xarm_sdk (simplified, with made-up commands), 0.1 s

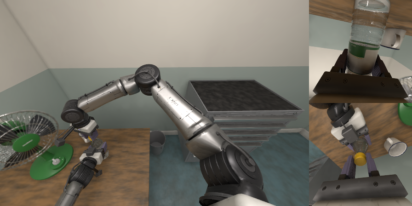R 591 -259 220, 0 0 -100, 100 8 0, 30. L 592 -263 105, 36 -88 -31, 93 37 0, 58. Base. Camera 188 -81 684, 25 -73 -64, -95 -32 0
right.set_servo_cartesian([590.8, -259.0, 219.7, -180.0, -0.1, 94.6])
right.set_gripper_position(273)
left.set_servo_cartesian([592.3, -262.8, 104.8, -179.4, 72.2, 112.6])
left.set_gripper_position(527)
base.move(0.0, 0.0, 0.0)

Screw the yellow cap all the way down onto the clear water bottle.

right.set_servo_cartesian([590.6, -259.1, 216.6, -180.1, -0.1, 93.3])
right.set_gripper_position(392)
left.set_servo_cartesian([591.9, -262.9, 103.8, -179.5, 72.2, 113.7])
left.set_gripper_position(683)
base.move(0.1, 0.0, 0.0)
